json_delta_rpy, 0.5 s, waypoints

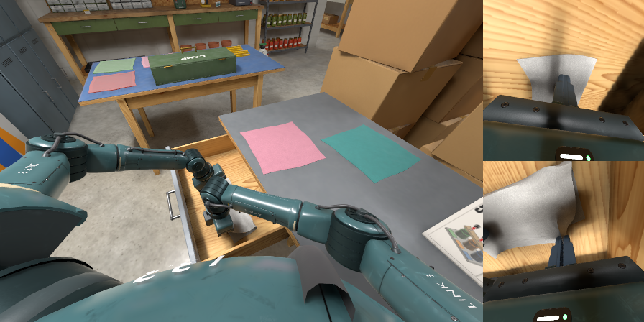R 338 170 692, 1 0 -100, -75 -66 -1, 2. L 489 242 670, 22 -26 -94, 62 -70 34, 0. Base. Head 18 46. Camera 106 25 1281, 66 22 -72, 31 -95 0

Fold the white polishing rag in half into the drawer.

{"right": {"position": {"x": 30.3, "y": -15.6, "z": 37.5}, "rotation": {"roll": 0.4, "pitch": -0.2, "yaw": 0.2}, "grip": 0.00}, "left": {"position": {"x": 0.2, "y": 1.4, "z": -2.0}, "rotation": {"roll": 0.8, "pitch": 0.7, "yaw": 0.0}}, "head": {"pan": -0.2, "tilt": 0.1}}
